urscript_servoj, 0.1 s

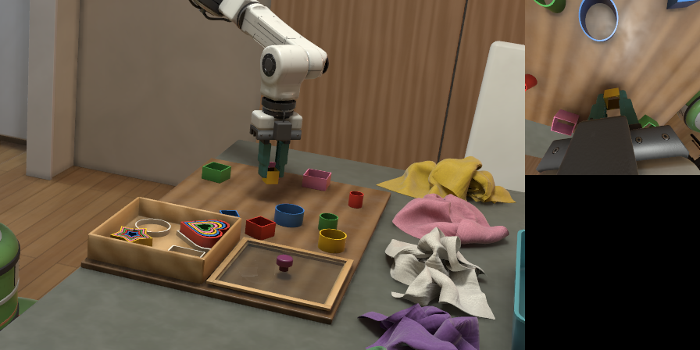R joints -72 66 107 95 -64 -76 15, 729 124 77, 0 0 -100, -71 -71 0, 26. Torso joints 505. Base. Camera 1384 -1466 643, -37 87 -32, 90 42 11
servoj([-1.2496, 1.1596, 1.8750, 1.6511, -1.1190, -1.3233, 0.2648])
rq_move(185)
set_torso([0.505])
set_base([0.000, 0.000, 0.0000])

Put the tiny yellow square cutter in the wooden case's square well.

servoj([-1.1996, 1.1883, 1.8569, 1.7111, -1.1391, -1.3590, 0.2171])
rq_move(193)
set_base([0.000, 0.000, 0.0004])
